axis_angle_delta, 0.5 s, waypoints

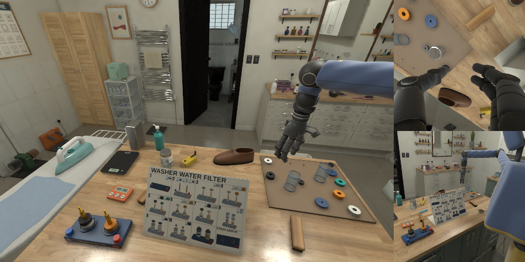R 659 -591 282, 0 1 -100, -28 96 1, 56, tips 0 -40 177, 15 38 178, -15 38 178. Base. Camera 143 -33 786, 83 -22 -51, -25 -97 0

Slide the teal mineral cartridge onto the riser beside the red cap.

position: -1.2 -18.1 -4.2; rotation: -0.97 -0.20 -0.14 0.8; gripper: 5.6; thumb: 0.0 0.0 0.0; index: 0.0 0.0 0.0; middle: 0.0 0.1 0.0
base: 0.0 0.0 0.0
